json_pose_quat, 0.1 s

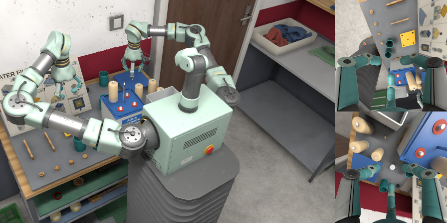R 581 -113 1049, 0 0 -100, 8 100 0, 56, tips 0 -36 147, 31 18 146, -31 18 146. L 451 283 1158, 0 0 -100, 97 26 0, 43, tips 0 30 132, 26 -15 132, -26 -15 132. Base. Camera -574 601 2065, 56 -47 -68, -56 -82 11
{"right": {"position": [0.581, -0.113, 1.049], "rotation": [0.000, 0.042, 0.999, 0.001], "gripper": 0.056, "thumb": [0.000, -0.036, 0.147], "index": [0.031, 0.018, 0.146], "middle": [-0.031, 0.018, 0.146]}, "left": {"position": [0.451, 0.283, 1.158], "rotation": [0.000, 0.607, 0.794, -0.002], "gripper": 0.043, "thumb": [0.000, 0.030, 0.132], "index": [0.026, -0.015, 0.132], "middle": [-0.026, -0.015, 0.132]}, "base": [0.000, 0.000, 0.000]}

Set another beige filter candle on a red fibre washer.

{"right": {"position": [0.602, -0.157, 1.009], "rotation": [0.000, 0.012, 1.000, 0.001], "gripper": 0.057, "index": [0.032, 0.019, 0.146]}, "left": {"index": [0.025, -0.015, 0.132]}}
